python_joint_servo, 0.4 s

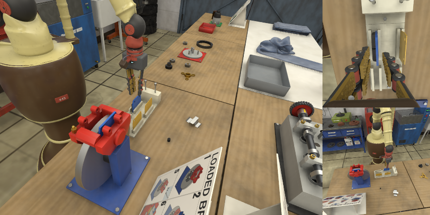R joints -29 15 34 100 0 30 -83, 470 249 120, 0 0 -100, 92 39 0, 24. Torso joints 255. Base. Camera 1014 -165 605, -51 56 -65, 70 71 7
arm.servo_j([-0.514, 0.264, 0.600, 1.748, 0.001, 0.524, -1.457])
arm.gripper.move(0.024)
torso.move(0.255)
base.move(0.000, 0.000, 0.000)

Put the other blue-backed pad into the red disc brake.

arm.servo_j([-0.512, 0.268, 0.600, 1.744, 0.003, 0.524, -1.460])
